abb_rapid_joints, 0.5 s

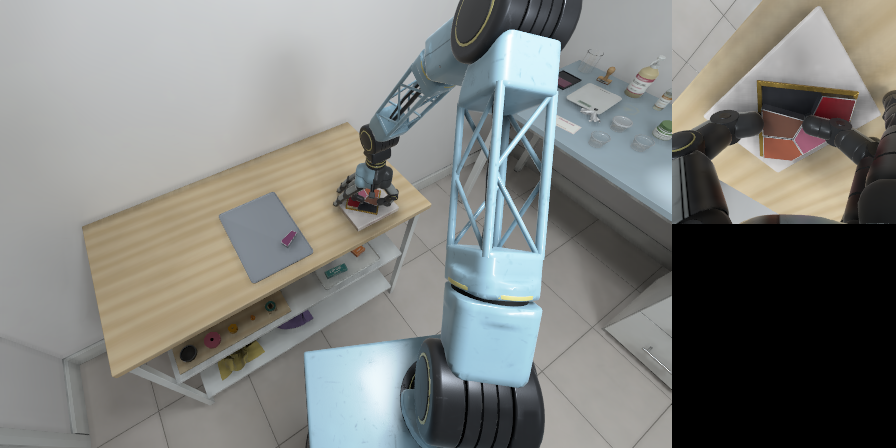R joints 15 46 18 108 -27 30 -50, 694 -8 38, 0 0 -100, 31 95 0, 39, tips 0 -33 158, 30 111 168, 0 30 160, -30 110 168. Torso joints 541. Camera 13 194 882, 58 -7 -81, -13 -99 0
MoveAbsJ [15.0,46.4,18.3,107.9,-27.2,29.8,-49.8], vmax, fine, tool0;
g_MoveTo 39.5;
Set_thumb [0.0,-33.2,158.3];
Set_index [30.3,110.8,167.6];
Set_middle [0.0,29.6,160.4];
Set_ring [-30.3,110.3,167.8];
Set_torso [540.7];

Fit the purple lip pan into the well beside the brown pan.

g_MoveTo 45.0;
Set_thumb [0.0,-35.4,158.3];
Set_index [30.3,122.8,158.4];
Set_middle [0.0,32.3,160.3];
Set_ring [-30.3,122.7,158.7];
